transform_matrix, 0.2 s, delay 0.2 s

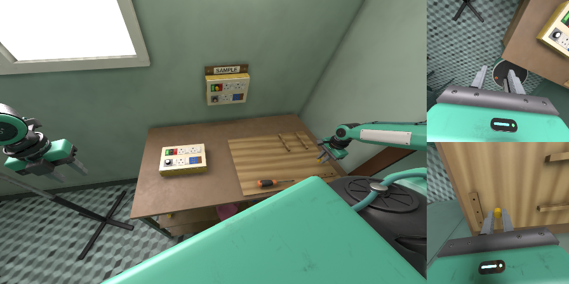R 284 -740 78, 0 0 -100, 98 -20 0, 18. L 497 276 317, 0 1 -100, -1 -100 -1, 48. Base. Head -24 49. Camera 125 -34 714, 60 -27 -75, -41 -91 0
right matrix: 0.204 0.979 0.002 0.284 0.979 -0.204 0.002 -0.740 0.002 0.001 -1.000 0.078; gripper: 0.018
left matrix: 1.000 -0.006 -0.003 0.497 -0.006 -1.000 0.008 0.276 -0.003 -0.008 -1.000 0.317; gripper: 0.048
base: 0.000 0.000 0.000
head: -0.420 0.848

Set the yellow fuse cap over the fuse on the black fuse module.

right matrix: -0.057 0.998 0.001 0.321 0.998 0.057 0.001 -0.671 0.001 0.001 -1.000 0.114; gripper: 0.012
left matrix: 1.000 -0.006 -0.003 0.497 -0.006 -1.000 0.006 0.277 -0.003 -0.006 -1.000 0.317
head: -0.418 0.849
